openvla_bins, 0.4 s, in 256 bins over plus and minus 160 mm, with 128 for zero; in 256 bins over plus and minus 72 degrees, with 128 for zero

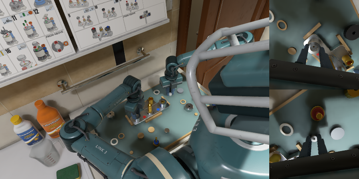R 200 18 1066, 9 69 72, 96 -25 12, 17. L 8 121 933, 9 69 72, 41 -68 60, 30. Base. Camera 1661, -9 -69 -72

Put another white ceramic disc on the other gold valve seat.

113 124 94 128 128 128 0 118 140 104 128 128 128 71 128 128 128
